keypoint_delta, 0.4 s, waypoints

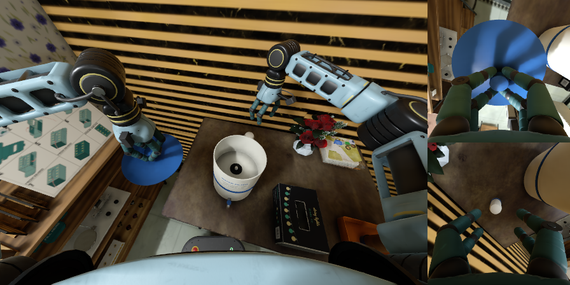R 196 392 438, 0 100 -2, -79 -1 -61, 56, tips 19 -36 131, 19 36 131, -19 36 132, -19 -36 131. L -182 340 225, 0 100 0, 100 0 3, 7, tips 19 13 130, 19 -11 130, -19 -7 130, -19 7 130. Base. Camera 641, 0 79 61, 100 0 0

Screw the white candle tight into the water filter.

R482611530497500502504502507t500500500i500500500m500500500r500500500 L500500500493499500507499500t499488495i502522488m503510495r503488494 B500500500
